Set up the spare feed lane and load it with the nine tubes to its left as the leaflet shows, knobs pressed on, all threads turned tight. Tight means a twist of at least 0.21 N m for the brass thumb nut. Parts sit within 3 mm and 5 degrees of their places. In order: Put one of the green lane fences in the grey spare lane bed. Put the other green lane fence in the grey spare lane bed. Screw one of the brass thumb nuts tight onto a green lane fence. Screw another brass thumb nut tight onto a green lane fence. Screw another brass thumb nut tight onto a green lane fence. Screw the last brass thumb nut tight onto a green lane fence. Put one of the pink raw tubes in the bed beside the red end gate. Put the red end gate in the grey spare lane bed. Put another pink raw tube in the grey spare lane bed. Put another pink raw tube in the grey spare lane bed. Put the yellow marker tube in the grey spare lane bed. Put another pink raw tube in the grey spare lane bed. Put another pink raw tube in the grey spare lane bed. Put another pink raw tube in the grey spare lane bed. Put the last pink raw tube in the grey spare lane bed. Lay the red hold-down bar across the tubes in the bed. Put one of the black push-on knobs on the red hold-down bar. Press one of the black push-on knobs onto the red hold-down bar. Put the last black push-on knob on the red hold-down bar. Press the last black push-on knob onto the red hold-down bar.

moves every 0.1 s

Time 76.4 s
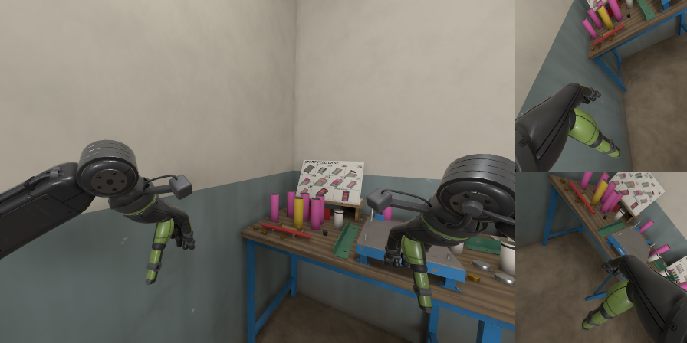C506 R570560334500600499521500598096t515488623i521606624m504606625r487607622l472604602e617546265 L458553342500600501478501402096t515512623i521394624m504394625r487393622l472396602e391544293 E513506

R500499499 L500499499
R500498499 L500497499
R500494499e500495500 L500494499e500495500
R501489498e501490500 L501489498e500490500
R501484498e501485499 L501485498e500485500
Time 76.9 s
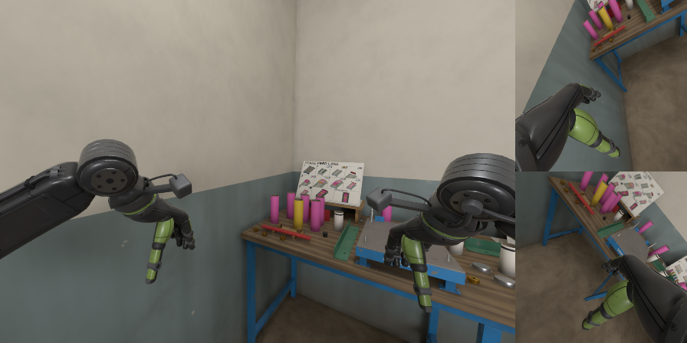C506 R570560334500600499521501598096t515488623i521606624m504606625r487607622l472604602e617546265 L458553342500600501478501402096t515512623i521394624m504394625r487393622l472396602e391544293 E513506

R500481499e500482500 L500481499e500482500
R500477499e499479500 L500476499e501479500
R500474499e499478500 L500474499e502478501
R500475498e499479500 L500475498e501479501
R500479498e500481500 L500479498e500480500
